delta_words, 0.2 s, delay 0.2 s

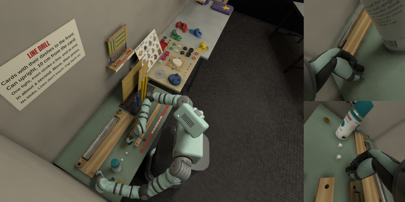R -45 1395 469, 0 100 0, -89 0 -45, 14, tips 14 25 104, 17 52 105, 3 52 105. L -251 1457 222, 0 100 0, 60 0 -80, 36, tips 13 -15 105, 18 -64 105, 4 -64 105. Base. Camera 1481, 8 84 54, 100 -10 0

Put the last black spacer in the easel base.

R right 0 close 14t501510497i500495498m500495498 L down 2 tipaway 0 close 10t500494500i500505500m500505500 B500500500
